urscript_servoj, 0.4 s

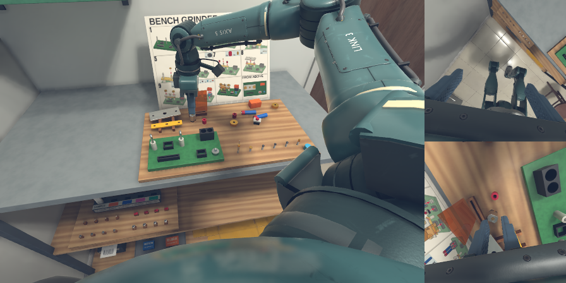R joints 111 49 -124 82 -73 75 -24, 523 -334 72, -1 1 -100, -77 63 1, 22. L joints 147 40 -114 101 133 -98 55, 376 179 340, 0 0 -100, 0 -100 0, 110. Torso joints 333. Base. Head -40 46. Camera 91 -52 442, 53 -45 -72, -65 -76 0
servoj([1.9303, 0.8487, -2.1606, 1.4314, -1.2744, 1.3042, -0.4153]) # right
rq_move(204) # right
servoj([2.5588, 0.6924, -1.9868, 1.7599, 2.3291, -1.7091, 0.9598]) # left
rq_move(0) # left
set_torso([0.333])
set_base([0.000, 0.000, 0.0000])
set_head([-0.7025, 0.8000])

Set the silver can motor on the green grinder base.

servoj([1.9264, 0.8475, -2.1612, 1.4309, -1.2773, 1.3007, -0.4232]) # right
set_base([0.000, 0.000, 0.0006])
